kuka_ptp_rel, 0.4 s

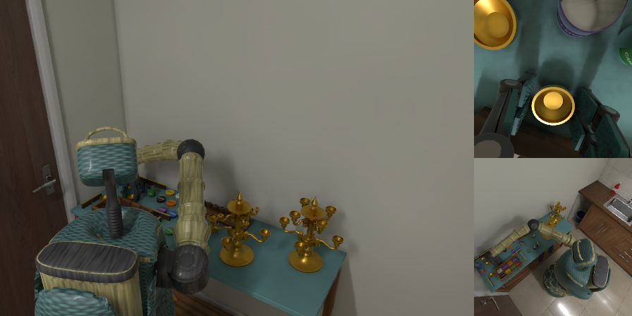R joints 112 -8 54 69 -51 -65 75, 785 261 22, -1 1 -100, -24 -97 0, 54. Torso joints 517. Camera -870 -461 1174, 88 9 -46, 13 -99 4

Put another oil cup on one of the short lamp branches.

PTP_REL {A1 -0.02, A2 -0.03, A3 -0.01, A4 -0.07, A5 0.13, A6 -0.05, A7 -0.09}
GRIP(3.1)
